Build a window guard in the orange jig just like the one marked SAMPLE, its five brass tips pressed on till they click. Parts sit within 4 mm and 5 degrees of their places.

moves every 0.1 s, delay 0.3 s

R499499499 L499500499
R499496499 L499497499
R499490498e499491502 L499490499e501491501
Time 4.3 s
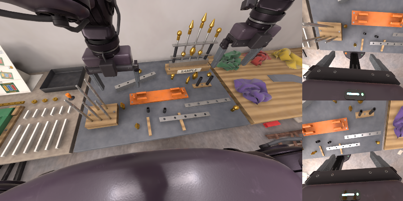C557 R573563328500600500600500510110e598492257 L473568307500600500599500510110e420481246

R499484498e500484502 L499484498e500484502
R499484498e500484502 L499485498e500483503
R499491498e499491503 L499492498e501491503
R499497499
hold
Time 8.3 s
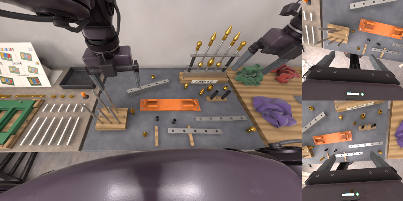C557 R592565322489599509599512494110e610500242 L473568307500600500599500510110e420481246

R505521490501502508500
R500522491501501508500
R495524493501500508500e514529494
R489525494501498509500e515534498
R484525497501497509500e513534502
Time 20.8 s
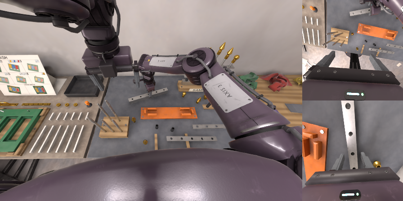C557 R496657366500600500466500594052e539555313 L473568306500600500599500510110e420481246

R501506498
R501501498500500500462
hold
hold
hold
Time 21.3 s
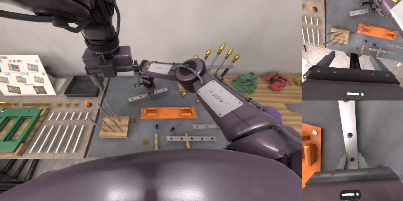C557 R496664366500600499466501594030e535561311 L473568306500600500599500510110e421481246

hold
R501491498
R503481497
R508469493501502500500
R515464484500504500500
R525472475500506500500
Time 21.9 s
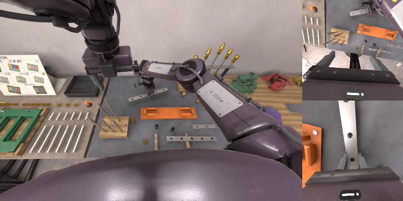C557 R496663366500600499466501594030e536560311 L473568306500600500599500510110e420481246

R533486467500508501500
R536495463499510501500
R536497463499510500500
R535498463499509500500
R534498463499509500500
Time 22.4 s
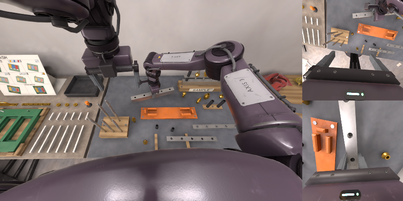C557 R504651358501600500473500596030e559549314 L473568306500600500599500510110e420481245

R532498465500509500500
R530498468500508500500e533496486
R523498475499506500500e522496489
R515498483499504500500e514501492
R507498492e507501496
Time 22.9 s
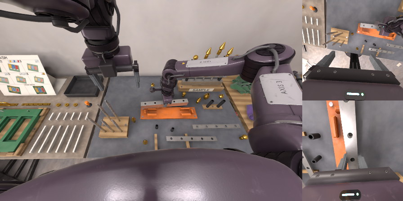C557 R524650337500600500494500600030e584548308 L473568306500600500599500510110e420481246

hold
hold
hold
hold
hold
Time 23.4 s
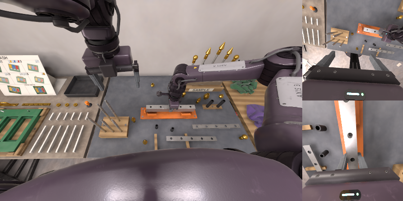C557 R532650330499600499500501600030e592547304 L473568306500600500599500510110e420481246

hold
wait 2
R499504499501501499500
R498510499
R499511499500500499500
R499509499
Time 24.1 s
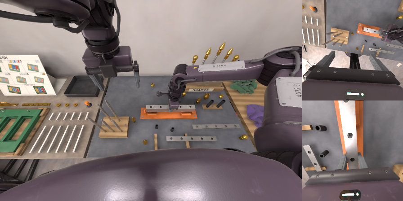C557 R532650330499600499500501600030e592547304 L473568306500600500599500510110e420481246

R499511499
R500513499
R501513498
R501511499
R502507499
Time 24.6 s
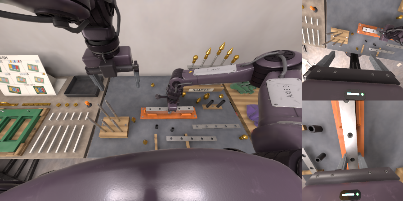C557 R531657330502600500500500600030e590551306 L473568306500600500599500510110e420481246

hold
hold
hold
R501500498500500498515
hold
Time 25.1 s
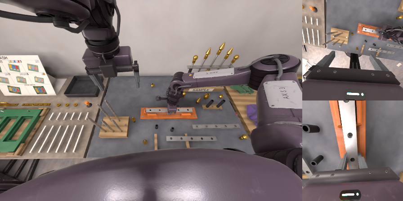C557 R531662330499600500500500600030e590553305 L473568306500600500599500510110e420481246

hold
hold
hold
hold
R499497500 L499500499500499500460
R499489499 L496504497500496500460e495504506
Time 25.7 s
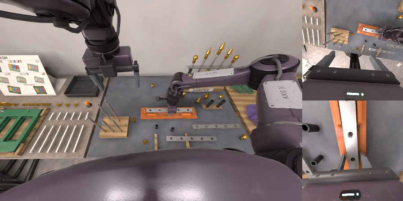C557 R532662329500600500500500600045e590553305 L473568306500600500599500510110e420481246

R500479498 L491510495500493500460e486508511
R501468490500500500497 L486517493500489500460e478513516
R501464480 L482522492500485500460e472518519
R503481464 L479525490500483500460e469523519
R505501452500500500500 L478526490500482500464e469526518
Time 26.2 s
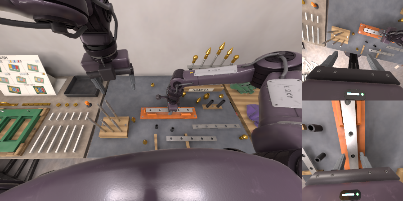C557 R531655329500600500500500600045e590551305 L470571305500600500598500518086e417482248

R506512448 L479527490500481500500e470527516
R505512452 L480526490501481500500e475524511
R504510463 L479526490500482500500e479520504
R502507475500500501500 L479526490500482500500
R501503486 L479526491500482501500
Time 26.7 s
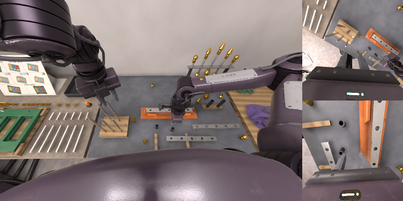C557 R534651307500600500500500600042e599549300 L459586301500600500587500550034e400495257

L479526491500482501500e482521502
L480525491500482500500e479526501
L481524491500484500500
L485518493501488500500
L491511494501492500500
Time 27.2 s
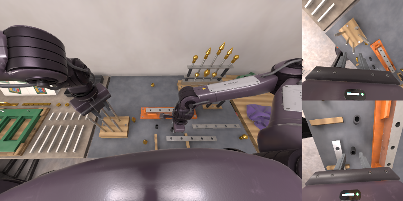C557 R535654298499600500500500600042e601552298 L448601297500600500564500576034e389506258

L497505496500496500500
R501500499 L500501498
hold
L500499499500500501500
L500499499
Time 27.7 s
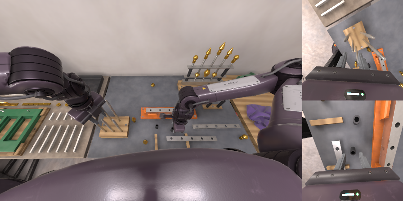C557 R535654298500600500500500600042e601552298 L442608294500600500551500586034e383514256

hold
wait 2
R501500499
L500499498
hold
R501499499
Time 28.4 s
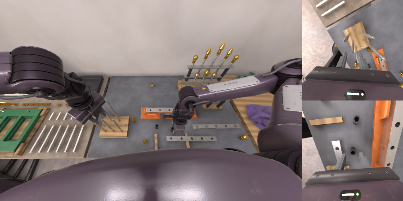C557 R535654298500600500500500600042e601552298 L442608294500600500551500586034e383514257

hold
hold
R499507500
R497514500500500499500
R498519500e489506508
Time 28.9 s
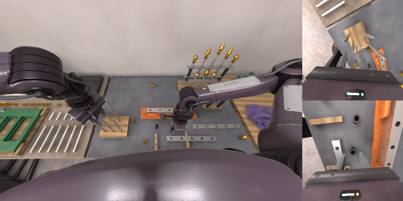C557 R535654298500600500500500600042e601552298 L442608294500600500551500586034e383514256

R499520500500500500460e493507505
R500517499500500500460
R500513498500500500460
R500506499
hold
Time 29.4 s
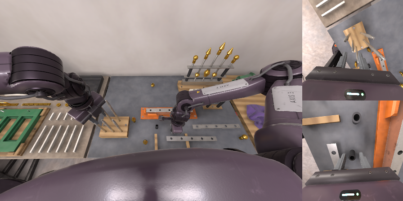C557 R534662299500600500500500600042e598555300 L442608294500600500551500586034e383514256

R500499499501500500473
hold
hold
hold
hold
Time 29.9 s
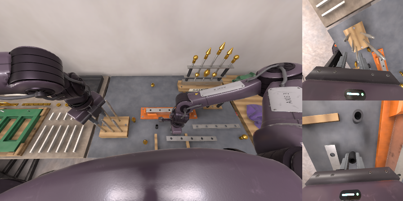C557 R534665298500600500500500600020e597557301 L442608294500600500551500586034e383514256

hold
R501490500
R503481502
R511477511
R521477521
R529479529
R533483533
R533485535
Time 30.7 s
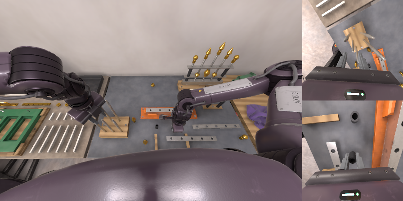C557 R536659301501600501500499600020e601553299 L442608294500600500551500586034e383514256

R533486535e511489487
R531486532
R528486529
R522489523
R515493515
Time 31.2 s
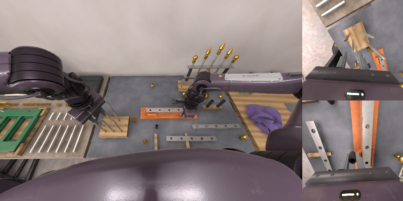C557 R553649319500600500500500600020e611546288 L442607294500600500551500586034e383514256

R507496507
hold
hold
hold
hold
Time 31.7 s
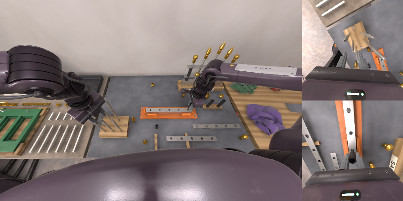C557 R564644330500600500500500600020e614544285 L442607294500600500551500586034e383514256

hold
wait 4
R499505499
R499511498500500501500
R499513498
R500512499
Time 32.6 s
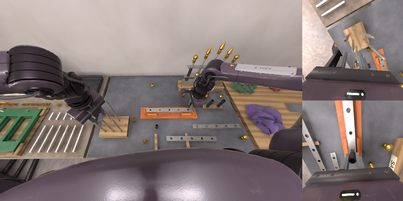C557 R564645330500600500500500600020e614544285 L442607294500600500551500586034e383514256

R500510499
R500507499
hold
hold
R500500499500500500516
